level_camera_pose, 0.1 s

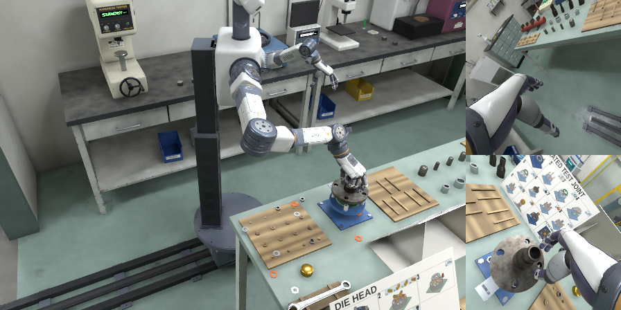R 440 939 1021, 0 100 0, 76 0 -64, 47, tips 15 16 124, 24 77 125, 7 78 125, -10 40 66, -21 39 60. L 466 891 1730, 0 100 0, -96 0 29, 96, tips 15 12 123, 21 -106 124, 4 -106 125, -13 -107 122, -28 -104 102. Base. Camera 1906, 0 61 79, 100 1 0
R610735505500600500576500436047t500500500i500500500m500500500r500500500l500500500 L616723682500600500404500529096t500500500i500500500m500500500r500500500l500500500 B500500500

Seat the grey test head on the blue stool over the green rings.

R611735505500600500576500436047
